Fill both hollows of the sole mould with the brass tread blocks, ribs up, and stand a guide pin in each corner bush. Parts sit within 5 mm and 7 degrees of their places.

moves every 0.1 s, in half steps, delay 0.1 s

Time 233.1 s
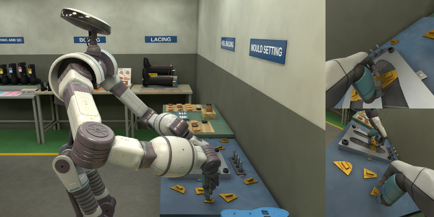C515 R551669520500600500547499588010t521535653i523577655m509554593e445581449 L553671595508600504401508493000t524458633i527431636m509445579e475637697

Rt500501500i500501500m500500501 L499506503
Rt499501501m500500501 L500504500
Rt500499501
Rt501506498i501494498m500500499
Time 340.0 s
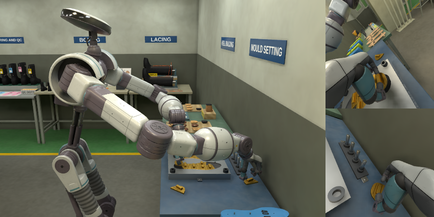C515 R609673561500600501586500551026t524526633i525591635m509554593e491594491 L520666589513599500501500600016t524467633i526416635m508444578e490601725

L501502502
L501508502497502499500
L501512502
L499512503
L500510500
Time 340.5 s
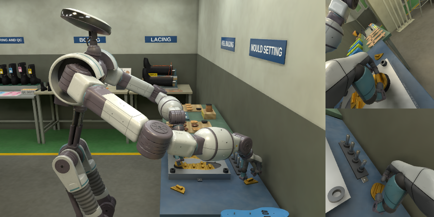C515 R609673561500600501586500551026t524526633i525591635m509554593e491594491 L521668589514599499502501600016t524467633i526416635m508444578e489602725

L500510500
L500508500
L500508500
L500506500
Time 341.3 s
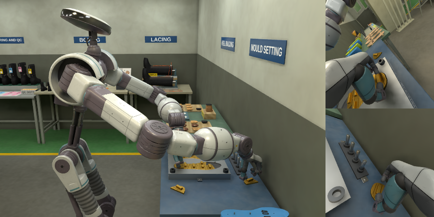C515 R610673561500600501586500551026t524526633i525591635m509554593e491594491 L520671589514599499502501600016t524467633i526417635m508444578e488604725

L497500499498502507500
L502502499498500511500
L504502499496500514500e507490495
L504502499496500514500
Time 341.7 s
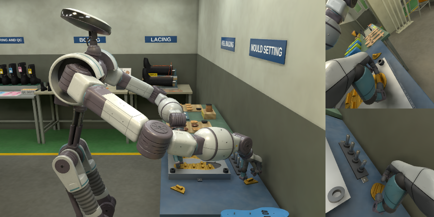C515 R610673561500600501586500551026t524526633i525591635m509554593e491594491 L519671589508600498502502600016t524467633i526417635m508444578e489603725

L504502499498500513500
L502506499500500511500
L504506499
L502504499
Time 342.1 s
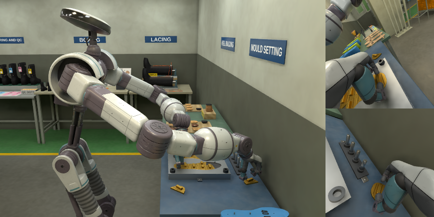C515 R609674561500600501586500551026t524526633i525591635m509554593e491594491 L520672589500600496502504600016t525467633i526417635m508444578e490602724

hold
hold
Rt500502500i500498500
R504504501
R505506502t500506499i500495499m500500497 L500502500498500501500
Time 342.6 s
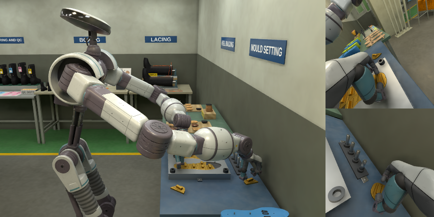C515 R610673561500600501586500551025t524527633i525590635m509554593e492594492 L520672589500600497502503600017t525467633i526417635m508444578e490602724

R503510501t500501500i500499500m499500500
R502510499t500499500m500500501
R502510499
R500508500
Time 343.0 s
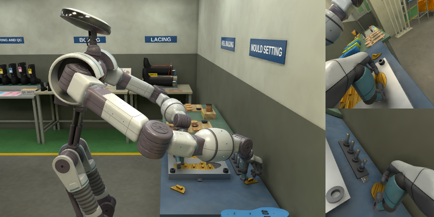C515 R610676561500600501586500551022t524528633i525588635m508554593e492595493 L520672589500600496502504600017t524467633i526417635m508444578e490602724

R500510500
R499510498
R500510500
R500510500498500501500
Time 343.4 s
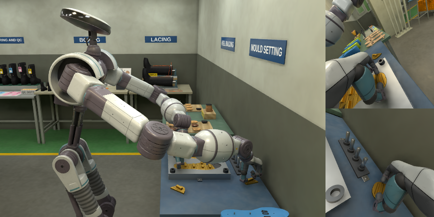C515 R610678561500600501586500551023t524528633i525588635m509554593e492596493 L520672589500600496502504600017t524467633i526417635m508444578e490602724

hold
Ri500501501
hold
Rt500504500i500497501
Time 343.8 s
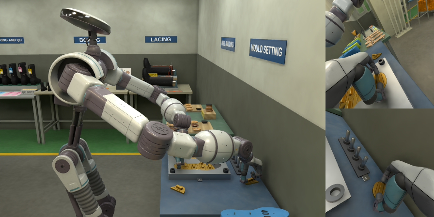C515 R610678561500600500586500551023t524528633i525588634m509554593e492596494 L520672589500600496502504600017t524467633i526417635m508444578e490602724

Rt500505500i500496501
Rt500503500
Rt500499500i500496501
Ri500496501
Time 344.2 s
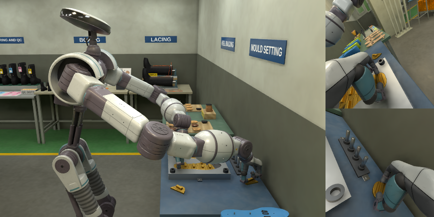C515 R610678561500600500586500551020t524529634i526583635m509554593e492596494 L520672589500600496502504600017t524467633i526417635m508444578e490602724

Rt500503499i500498500m500500499
Rt501511497i501493497m500500496
Rt501517494i502487494
R500504500500500500500t502517494i503486494m500500496
R500504500t502518494i503484494m500500496
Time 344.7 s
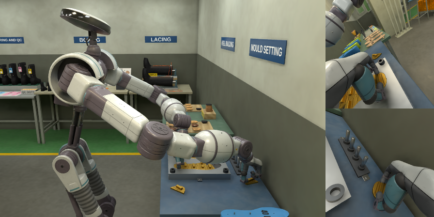C515 R610678561500600500586500551017t524531633i526582634m509554589e492596494 L520672589500600496502504600017t524467633i526417635m508444578e490602724

Rm500500496
Rm500500496
Rm500500496 Lt501485494i503516493
Lt500493497i501508497
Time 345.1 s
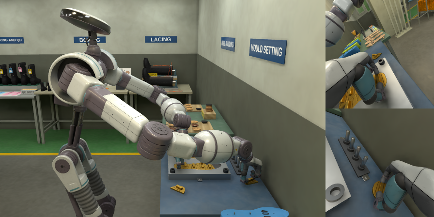C515 R610678561501600500586499551016t525532633i526582635m509555584e492596493 L520672589500600496502504600017t524467633i526417635m508444578e490602724

Rm500500496 Lt500501500i500501500
Li500499500
L502500499t500501500
Rm500501498 L502500499t500501500i500499500
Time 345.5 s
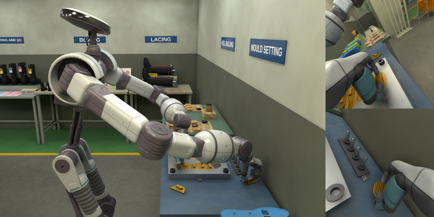C515 R610678561501600500586499551016t525532633i526582635m509555580e492596493 L520672589500600496502504600018t524468633i525415635m508444578e490602724

Lt500502500i500499500
R501500502 L502496499t500506500i499494499m500500502
R499492503 L500492500t500507500i499494499m500501507
R487470511498496501500 L501484502t500503500i500496500m500502509
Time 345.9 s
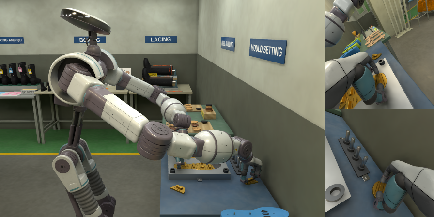C515 R610678561500600500586500551017t525532633i526582635m509556578e492596493 L520671589500600496502504600026t524474633i525410635m508444581e490602724

R471442521498490501500e494470470 L502476506500496500500m500502509
R446426538497482499500e488466460 L507476525500484500500i500501500m500500507
R418432557497474499500e482472460 L514486552502470499500m500500505
R399456570497468499500e479484465 L527496582502452499500
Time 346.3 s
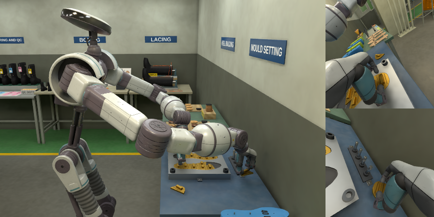C515 R599665569502600498579500561017t525532634i526582635m509556578e489590486 L522667594500600496491504599026t524474633i525410635m508446591e487600730

R399476574497466499500e482492474 L537498606500438500500
R395496575497466499500e485502482 L543502621500428500500
R395500575497466499500e489504487 L544502624500426500500
R394498573497464499500e491504493 L545500622502426499500
